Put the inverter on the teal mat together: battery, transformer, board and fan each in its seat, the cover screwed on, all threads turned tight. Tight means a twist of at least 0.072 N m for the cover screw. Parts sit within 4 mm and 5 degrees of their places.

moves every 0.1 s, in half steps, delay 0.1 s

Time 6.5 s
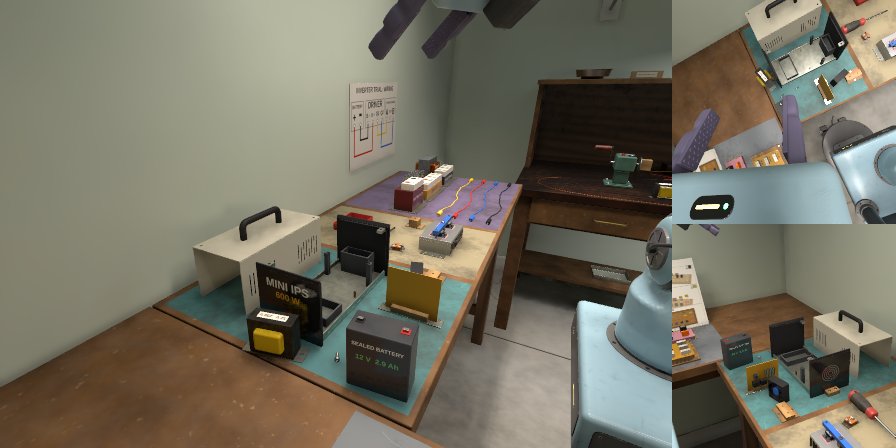C522 R524498357451565558574496567072e594520289

hold
R498518501499498498500
R496544501496494495500
R491572502494488492500
R491596504490484490493
R490608503489482488500
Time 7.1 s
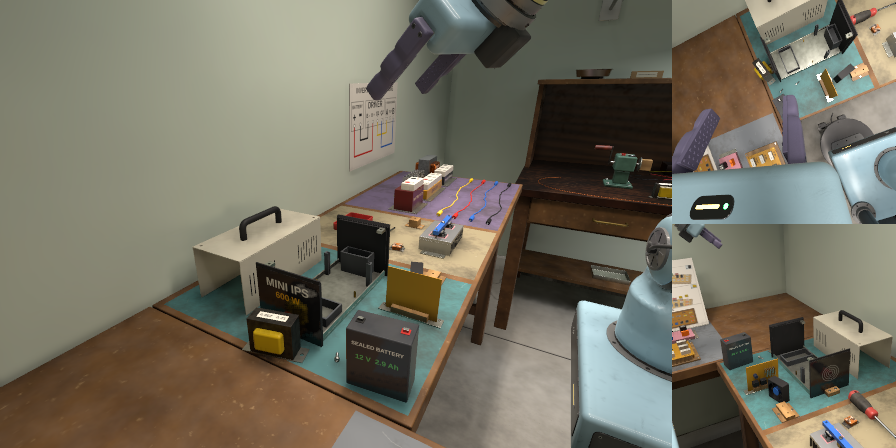C522 R523510358450569552569496572070e594523287

R490612503488482487500
R490612503490482487500
R488614504490482487500
R490614503488482487500
R489612506488482487500
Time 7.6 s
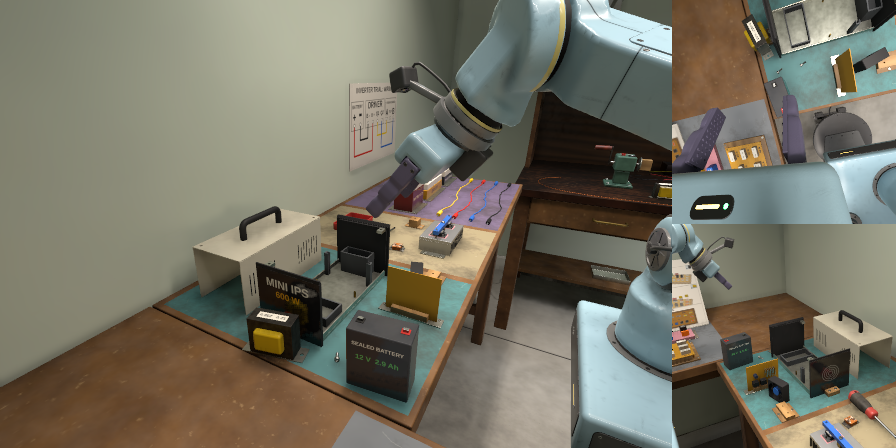C522 R520541359452580536556496583065e594530284

R491608504489482488500
R491606504489484488500
R492588503490486490500
R494568502492488493500
R498540501
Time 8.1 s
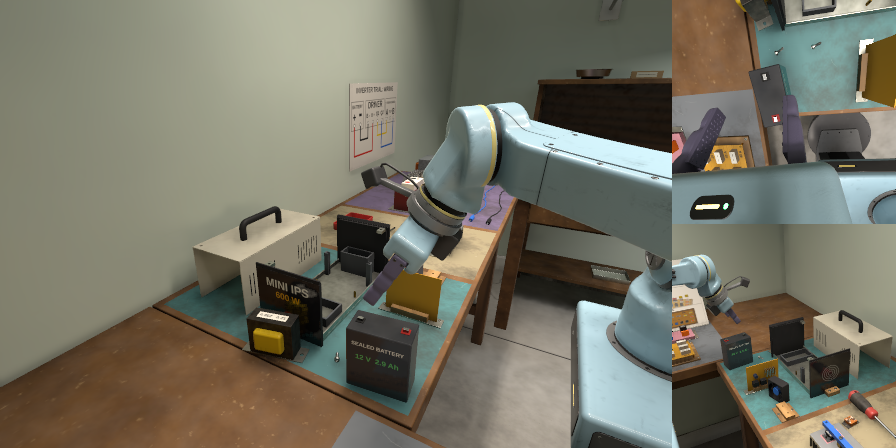C522 R517568360456587521542499591065e589534285

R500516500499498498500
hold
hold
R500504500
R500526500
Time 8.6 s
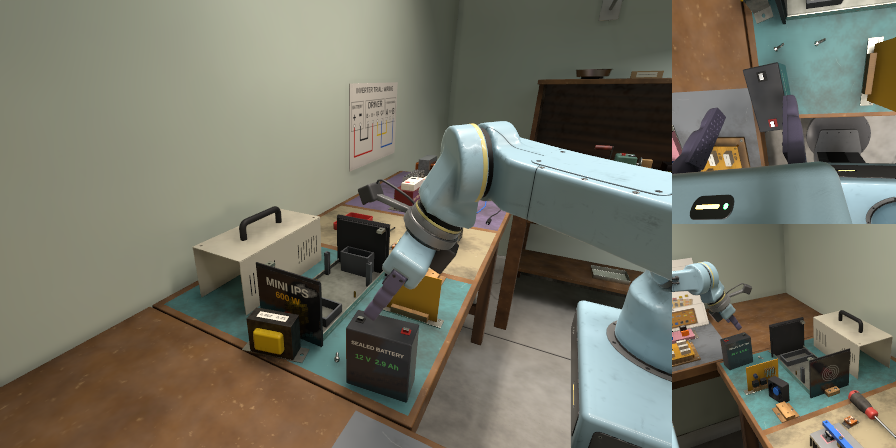C522 R517571360457588519541500591065e587535286

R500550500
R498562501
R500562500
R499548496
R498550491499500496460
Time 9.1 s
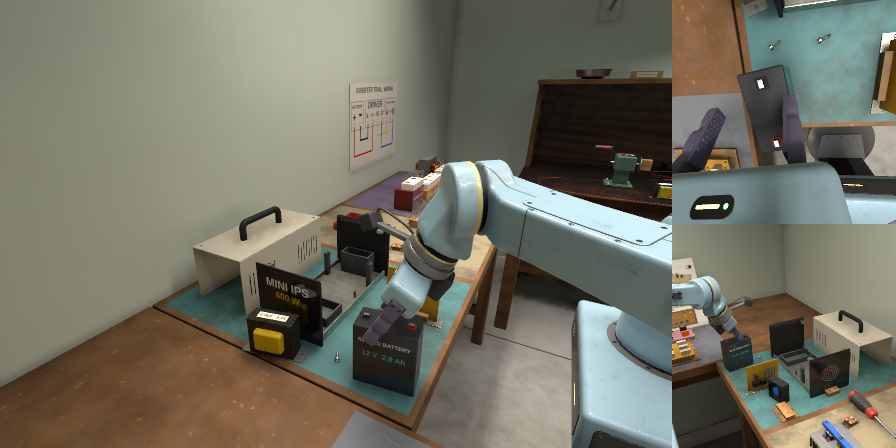C522 R517581361455587520541500591065e586543284

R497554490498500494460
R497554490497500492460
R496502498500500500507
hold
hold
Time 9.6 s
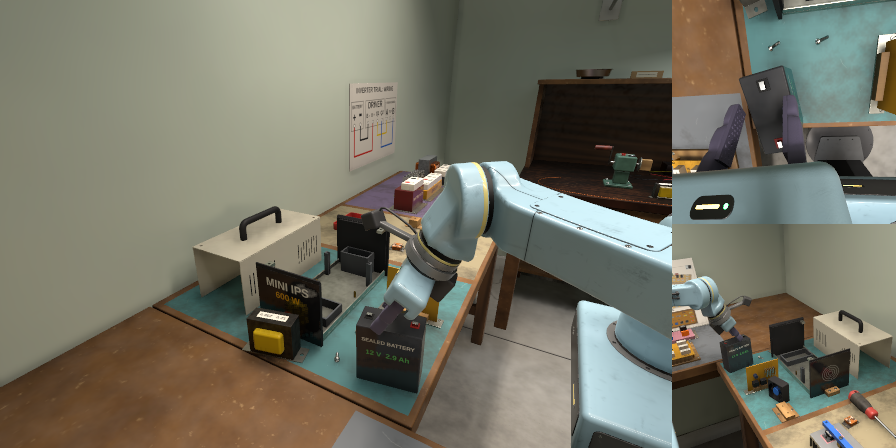C522 R517580361454586522541498591046e587544283

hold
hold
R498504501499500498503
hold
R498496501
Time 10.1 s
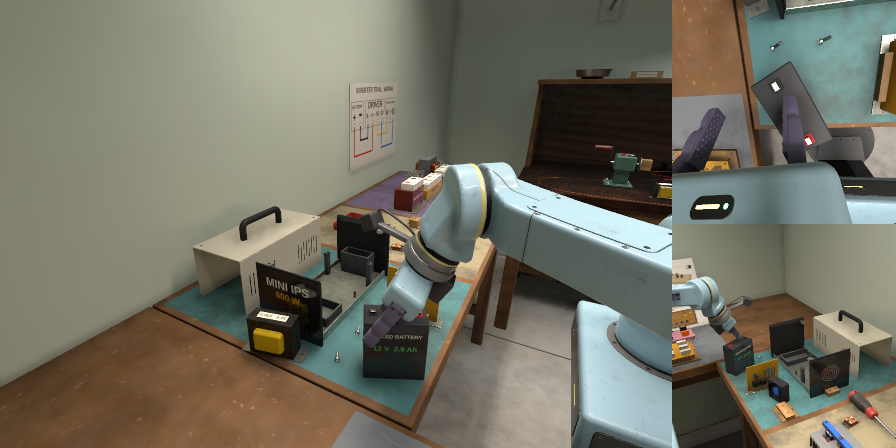C522 R517581360455587521541499591065e587544284

R498474504499498498500
R502458509497490492500
R508460514494478482500
R511472522492470473500
R512482526491466469500
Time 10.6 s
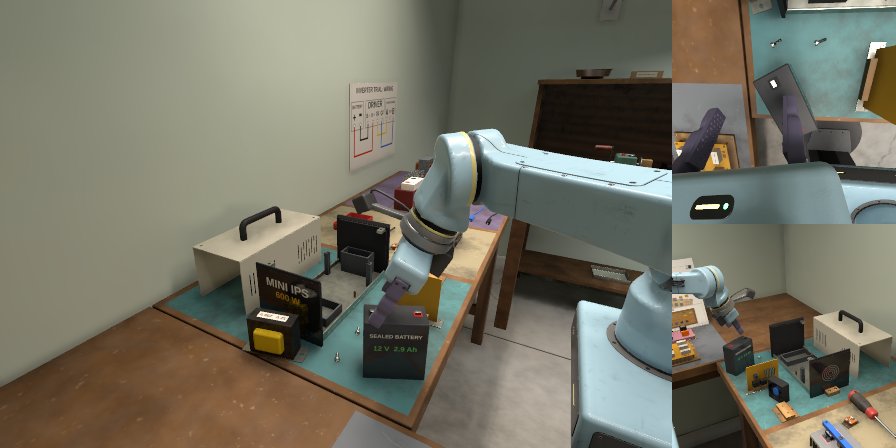C522 R518574362461591513530499595065e585532288

R513490523491468472500
R511492517494476479500
R507494512495484486500
R502498506497492492500
R500500503
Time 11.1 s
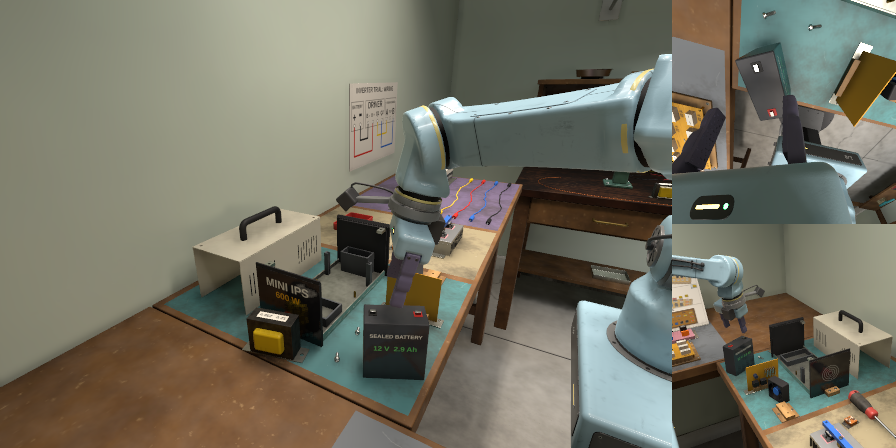C522 R520571367479598501507501600065e581512303

hold
hold
R502526499
R503554498503500500500
R503566498
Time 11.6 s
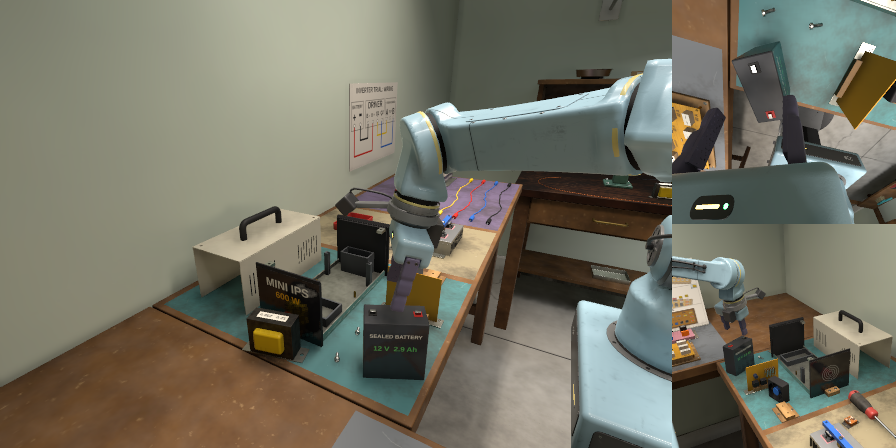C522 R520575367479598501507501600065e580513303

R502560496
R501546494
R500532493
R502516496
hold
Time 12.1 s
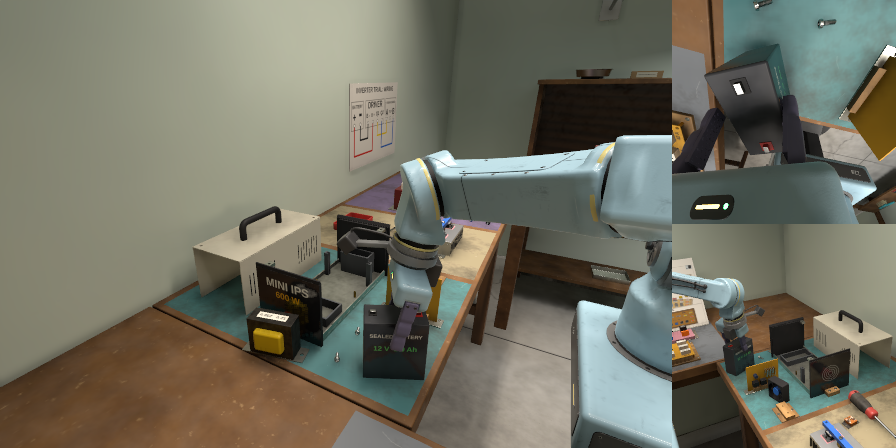C522 R521588366479598502507500600065e576522300

R500500500
R499500498500500500460
R499500498502500499460
R499500498500500500460
R499500498500500500460
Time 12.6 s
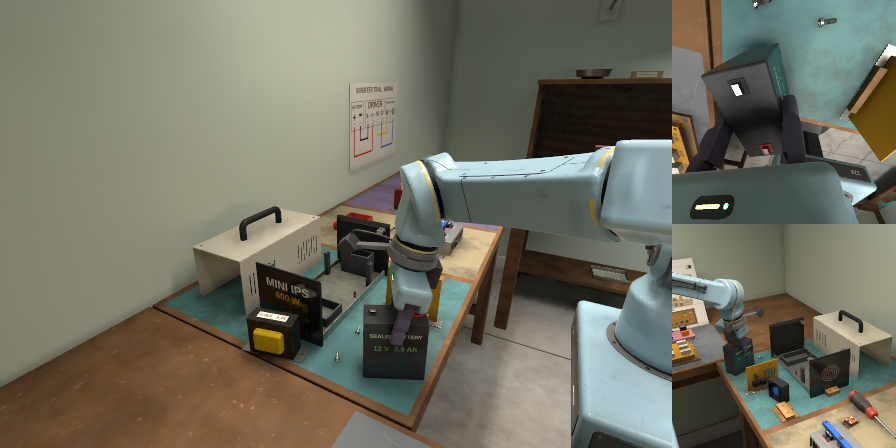C522 R521588366480598502507499600047e576522299

R500500500500500500490
R500500500500500500490
R500500500500500500490
hold
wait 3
R497470500e506486501
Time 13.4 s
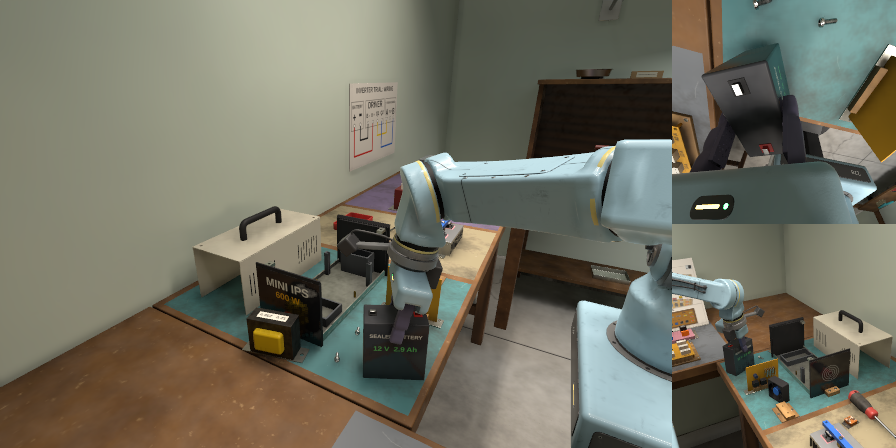C522 R521588366479598502507499600046e576522299

R496444501500496500500e513466508
R492432503498484501500e514446525
R489436508498472501500
R483456511498464501500
R481480512498462501500
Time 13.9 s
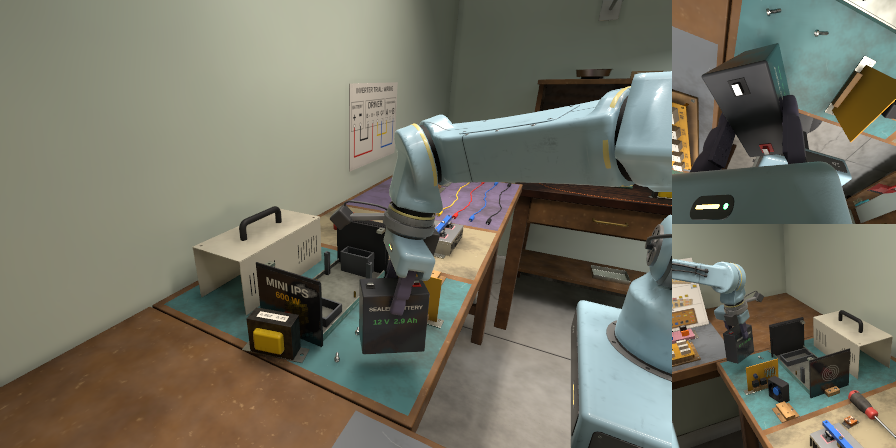C522 R518576367480598500492499600046e579514303

R480494510498462501500
R483494511497462500500
R483492511497462500500
R483492511497462500500
R484492509498462501500
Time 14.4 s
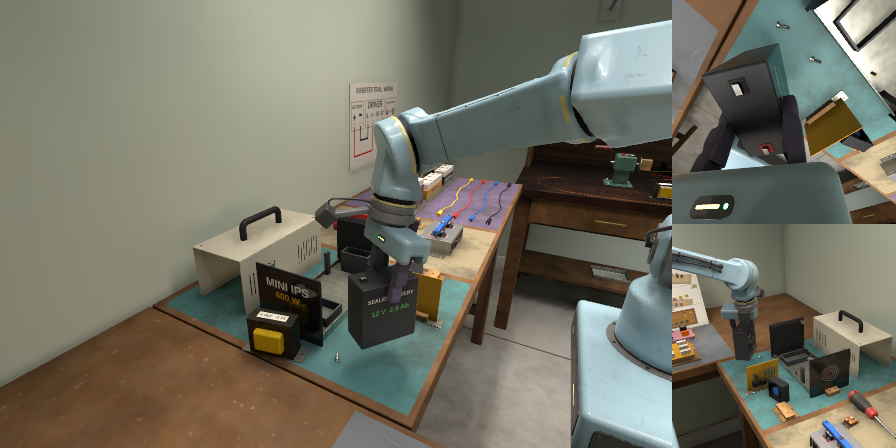C522 R513575370482598492457499590046e576505314

R484494512498462501500
R483494511497462500500
R483494511499462498500e481488537
R486492511499462498500e481492535
R484494509497462500500e485490539
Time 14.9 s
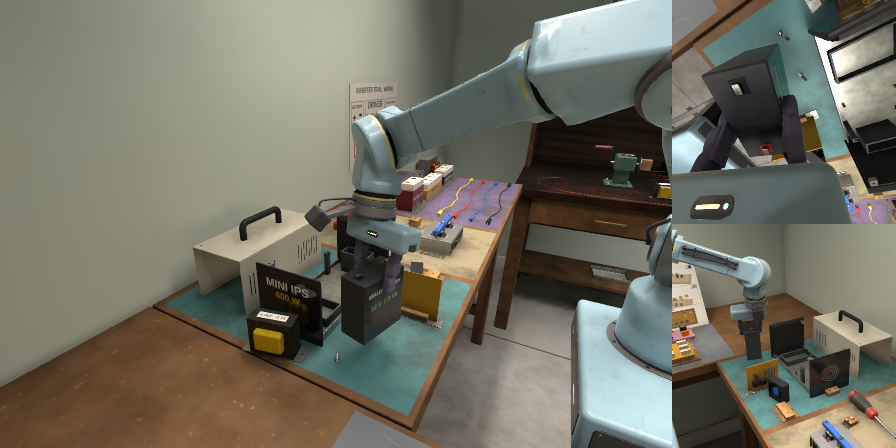C522 R508575373486598486427499569046e571500325

R484494512497464500500e484490542
R484494512499464498500e486490541
R484492512499462498500
R484492512499462498500
R483492511499462498500
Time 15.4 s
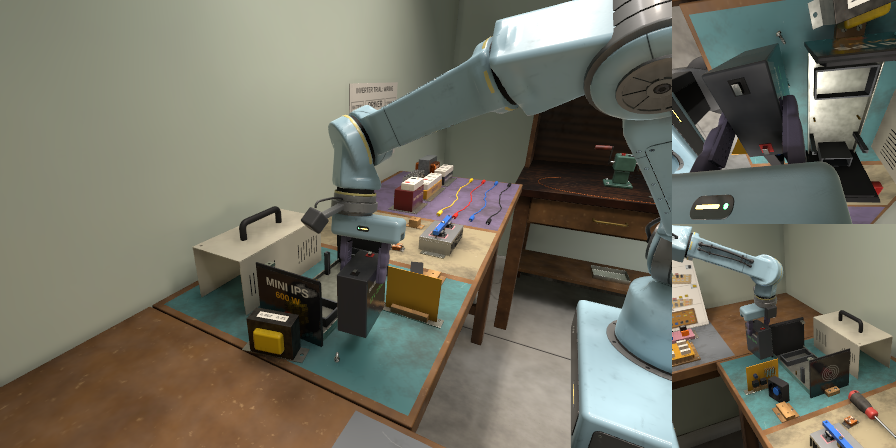C522 R504575376492598481408500539046e567498335

R483494511499462498500
R485494514500462500500
R485494514500462500500
R484494512499462498500
R482494513499462498500
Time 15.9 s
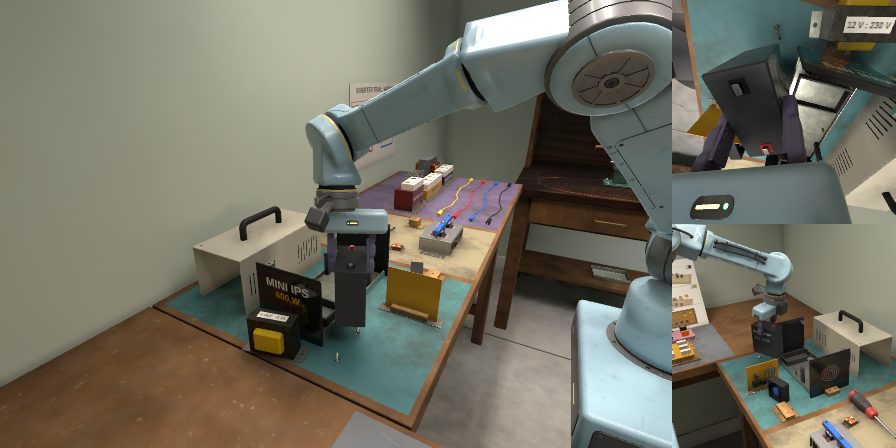C522 R499575379499598479400500503046e563498344

R484494512499462498500
R484494512500462500500
R484494512500464500500
R484494512500462497500e483516521
R484494512500462497500
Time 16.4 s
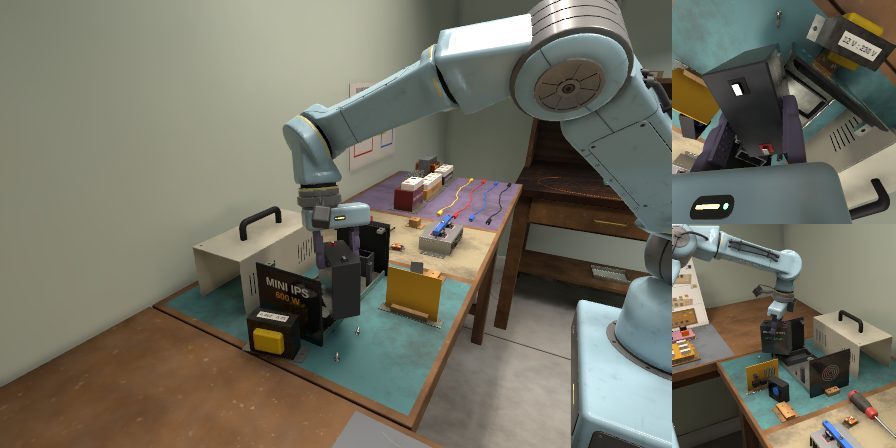C522 R494575382507598480405500468046e559500353

R482494513500462500500
R484494515500462500500
R485494514502462499500
R482494513502462499500
R482492513500462500500
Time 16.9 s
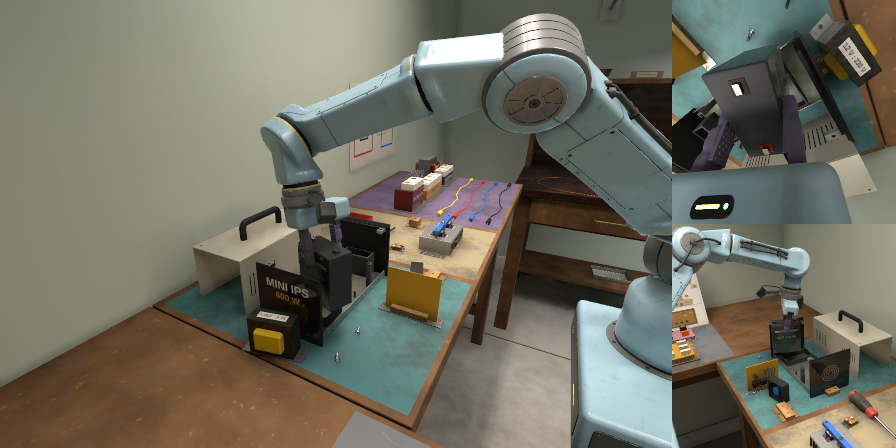C522 R490576386514598484423500436046e554504359

R482494513500462500500
R485500514502464499500
R490514510502474499500
R494526505502484499500
R497518502
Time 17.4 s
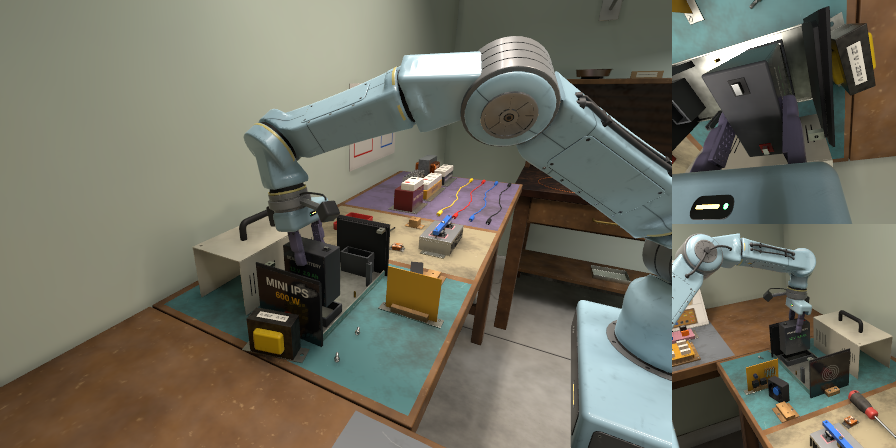C522 R486578389518598489446500416046e551508365

hold
hold
hold
R500500500
R501506502503500500500
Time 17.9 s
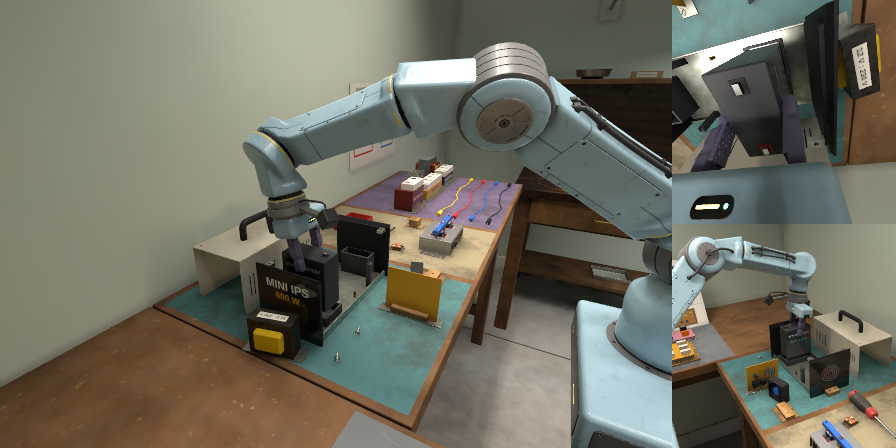C522 R485581389518598489448500415046e550510365

R501510502
R503508500
R502510499
R500510500
R500510500
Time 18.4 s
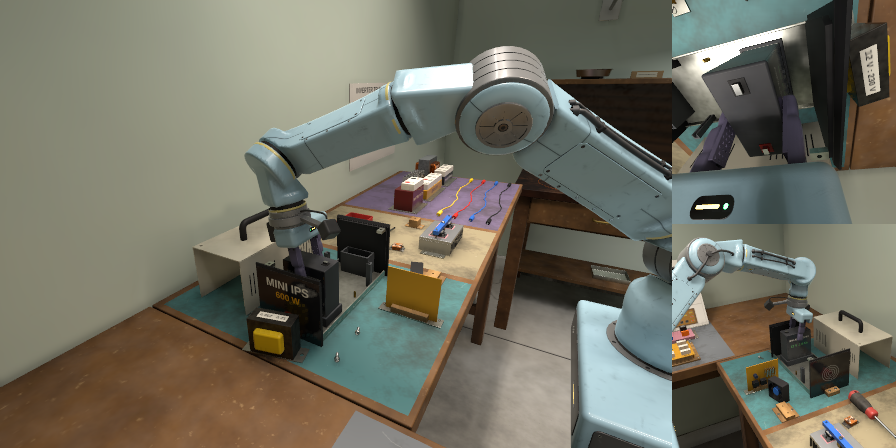C522 R485585389518598490448500415046e549511364

R501510502e497508492
hold
hold
hold
R500470500
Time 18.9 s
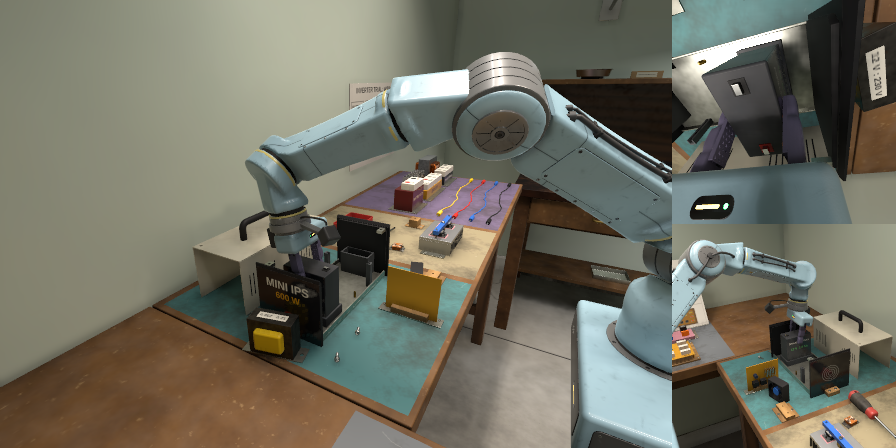C522 R485587389518598489448500415046e548512364

R501448502502504499500
R503444510502524499500
R502460519502544499500
R501472527502558499500
R503478528500564500500
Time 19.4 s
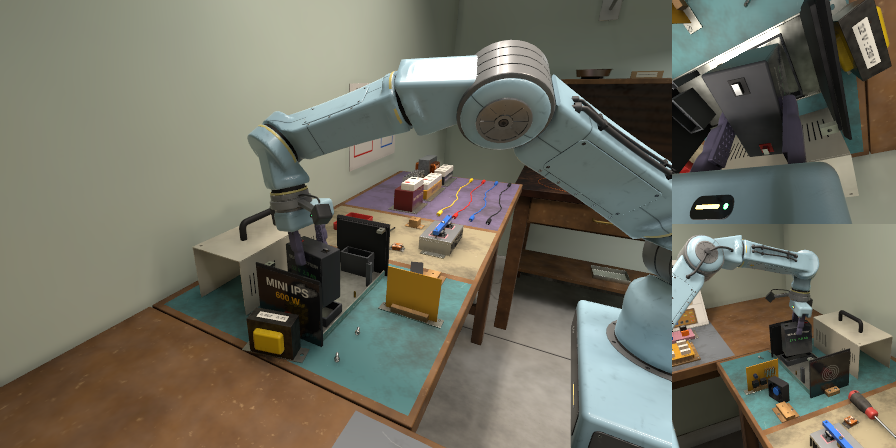C522 R485578392515598486430501429046e550509365

R504484525500568500500e502496496
R502488519502568499500
R500492513502566499500
R500494513502566499500
R501494514500568497500
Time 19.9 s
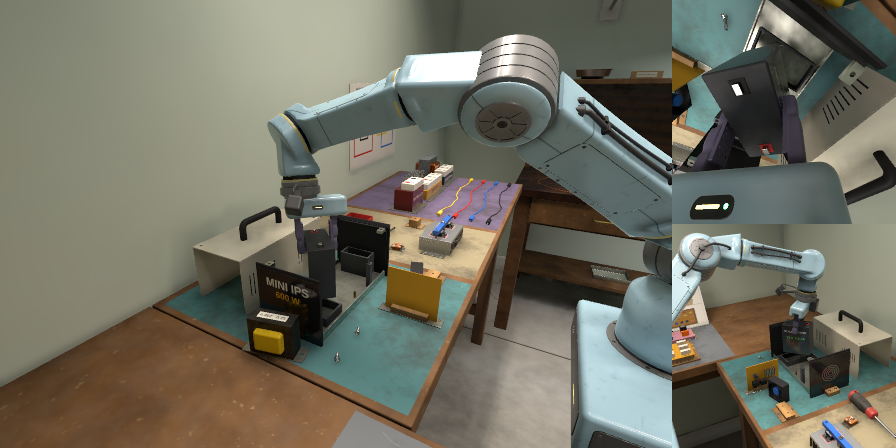C522 R485576398503598480401500485046e551508364

R501494512500566497500
R502494513499568498500e498510474
R502494513500568500500e497512470
R504494512502568499500
R507494510499566498500
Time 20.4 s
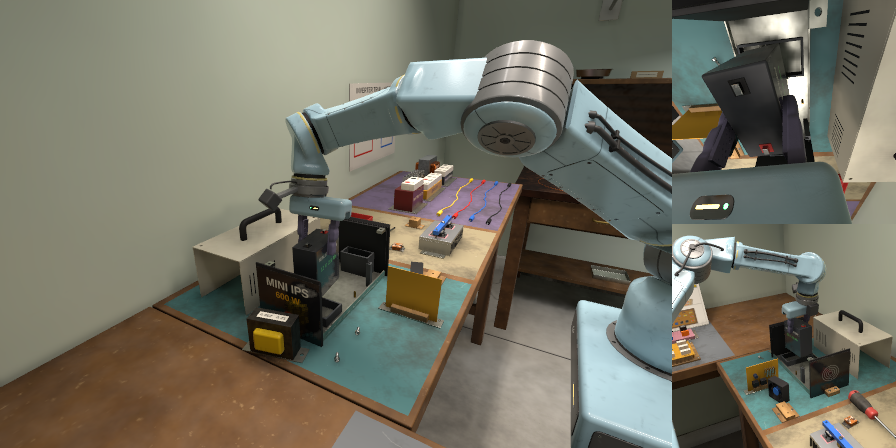C522 R485576401491598483412500548046e550510357

R510494507499566498500
R512494509499566498500
R513494508500568500500
R513494508500568500500e496526458
R515492506499568498500
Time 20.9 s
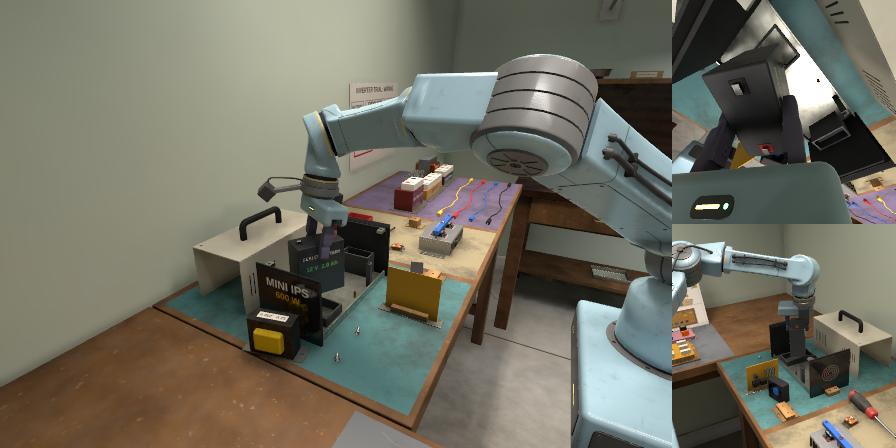C522 R488576404482598492458499591046e550514347

R514494505499566498500
R511500502500568500500
R507506490500566500500
R505510484500564500500
R504510482498562501500
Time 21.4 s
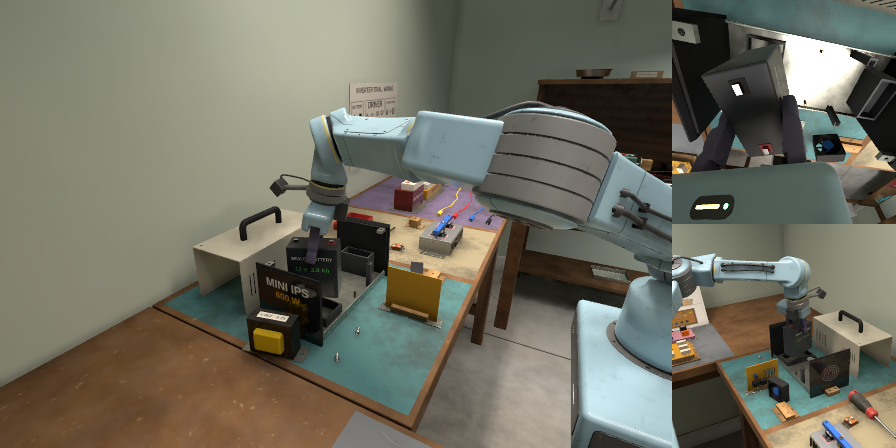C522 R490578403482598505521499598046e548525336

R502508483498550501500
R503504488500534500500
R502498493500518503500
hold
hold
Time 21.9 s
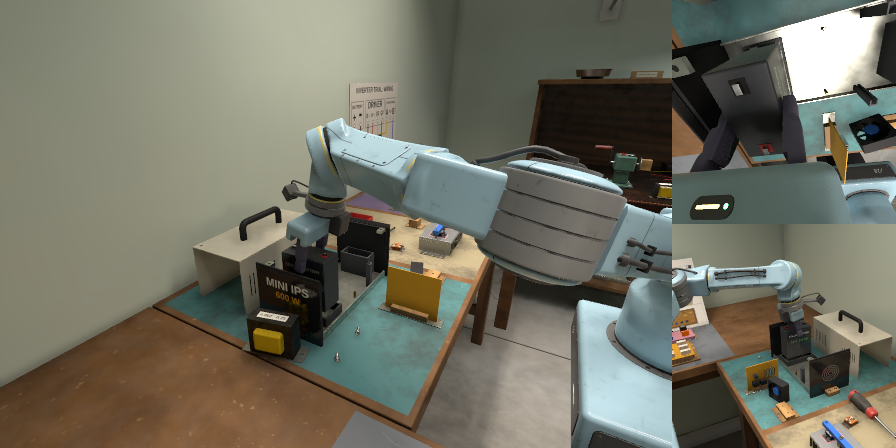C522 R491581400483598512553499585046e547534329

hold
R502500499
R502506499497500502500
R502510499
R503508500e498518494
R503508500e498518494
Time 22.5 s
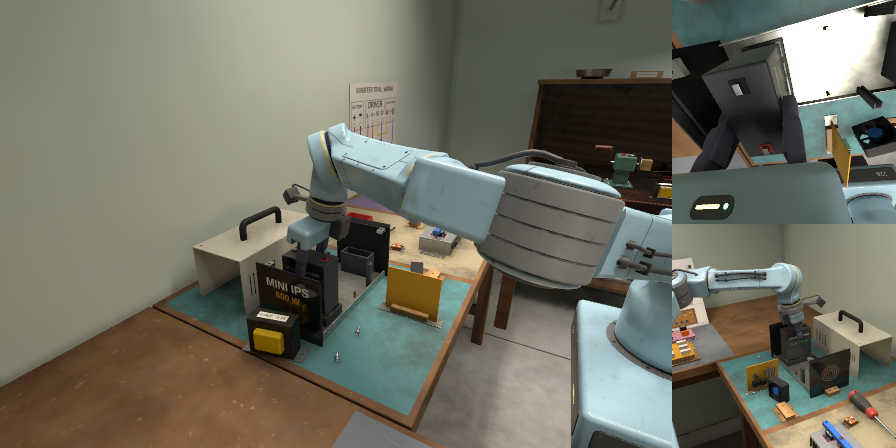C522 R491583400483598511553500585046e547535329

R502510499e499510496
R502512499e500504497
R500512500e500506497
Re500502500
hold
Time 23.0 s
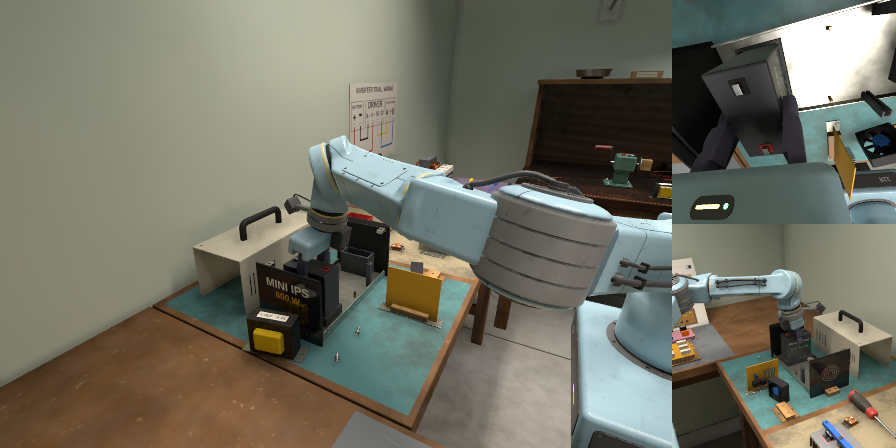C522 R491587400482598511553500585046e546540328

R502498499
hold
R500504500500500500512
hold
hold
hold
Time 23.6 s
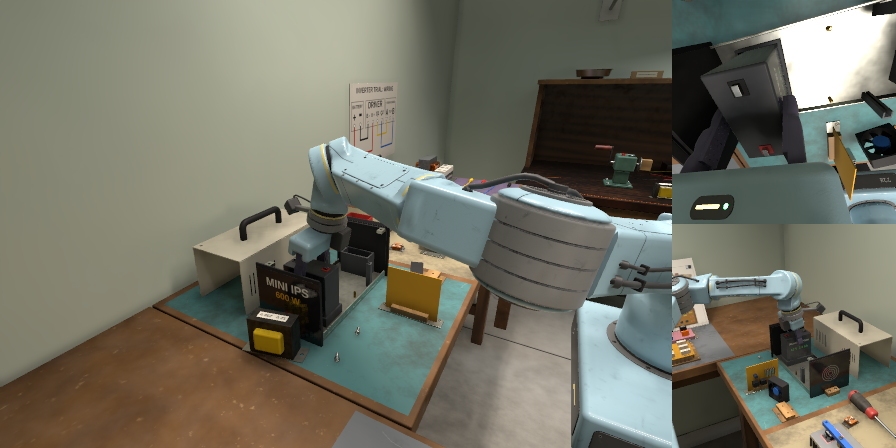C522 R491588400483598511552500585059e546540328

hold
R502496503
R504488505
R502466503
R499442498
R493420488499498496500
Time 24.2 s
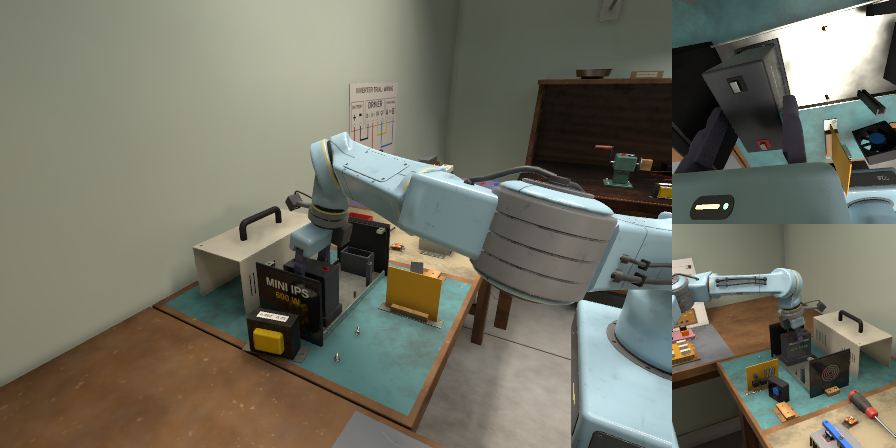C522 R491584401482598511552500585059e547538328

R484412472499494488500
R468436444499486478500
R453470422497478470490
R449498416495476466500
R451514422494478469500
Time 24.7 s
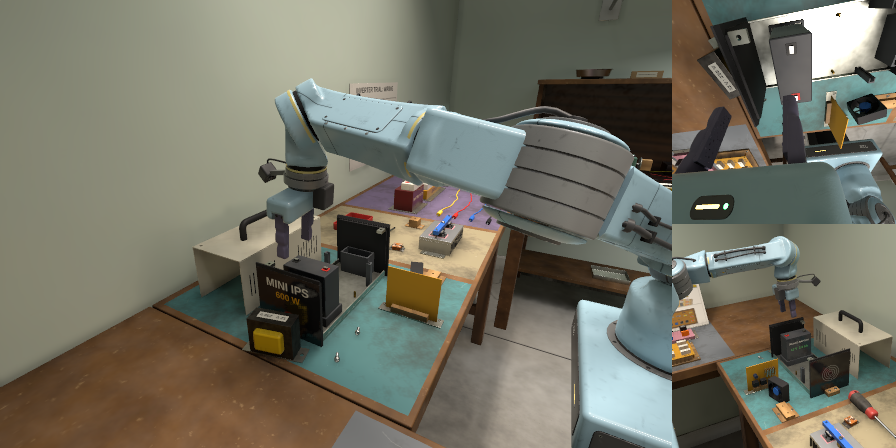C522 R485567389496600508543494590055e549526333

R461546439496484475500
R477578460498490484500
R488584481
R497564492499498498500
R500538500
